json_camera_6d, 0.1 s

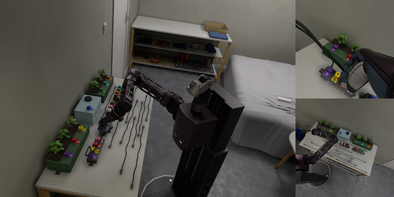R -242 194 1229, -13 93 34, -99 -13 -4, 0, tips 15 30 90, 16 44 92, 6 38 53, -9 37 47, -18 36 43. Base. Camera 1075, 12 -82 -57
{"arm": {"position": [-0.242, 0.194, 1.229], "rotation": [-0.008, 0.338, -0.941, -0.991, -0.128, -0.037], "gripper": 0.000, "thumb": [0.015, 0.030, 0.090], "index": [0.016, 0.044, 0.092], "middle": [0.006, 0.038, 0.053], "ring": [-0.009, 0.037, 0.047], "little": [-0.018, 0.036, 0.043]}, "base": [0.000, 0.000, 0.000]}

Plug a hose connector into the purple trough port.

{"arm": {"position": [-0.240, 0.172, 1.262], "rotation": [-0.011, 0.452, -0.892, -0.992, -0.114, -0.045], "gripper": 0.000, "thumb": [0.016, 0.047, 0.080], "index": [0.019, 0.028, 0.080], "middle": [0.006, 0.038, 0.053], "ring": [-0.009, 0.036, 0.047], "little": [-0.018, 0.036, 0.043]}, "base": [0.000, 0.000, 0.000]}
